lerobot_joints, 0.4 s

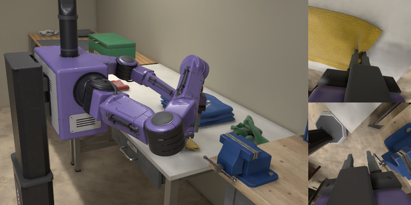R joints 79 84 116 132 -34 -128 35, 363 -308 1031, 0 1 -100, 86 -52 -1, 43. L joints 83 -11 74 57 -62 -99 96, 491 -93 817, 2 16 -99, -7 -98 -16, 12. Torso joints 743. Base. Camera -288 -1175 1546, 47 80 -37, 87 -49 5
{"right_j1.pos": 79.5, "right_j2.pos": 84.4, "right_j3.pos": 116.4, "right_j4.pos": 131.8, "right_j5.pos": -33.5, "right_j6.pos": -128.4, "right_j7.pos": 35.3, "right_grip.pos": 45, "left_j1.pos": 82.7, "left_j2.pos": -11.0, "left_j3.pos": 73.9, "left_j4.pos": 57.4, "left_j5.pos": -62.3, "left_j6.pos": -98.6, "left_j7.pos": 96.3, "left_grip.pos": 13, "t1.pos": 743.2, "forward.pos": 0.0, "left.pos": 0.0, "turn_left.pos": 0.0}

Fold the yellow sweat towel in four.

{"right_j1.pos": 79.5, "right_j2.pos": 84.3, "right_j3.pos": 116.4, "right_j4.pos": 131.8, "right_j5.pos": -33.4, "right_j6.pos": -128.6, "right_j7.pos": 35.5, "right_grip.pos": 45, "left_j1.pos": 84.5, "left_j2.pos": -7.3, "left_j3.pos": 75.2, "left_j4.pos": 62.0, "left_j5.pos": -61.2, "left_j6.pos": -97.5, "left_j7.pos": 96.1, "left_grip.pos": 6, "t1.pos": 743.0, "forward.pos": 0.0, "left.pos": 0.0, "turn_left.pos": 0.0}
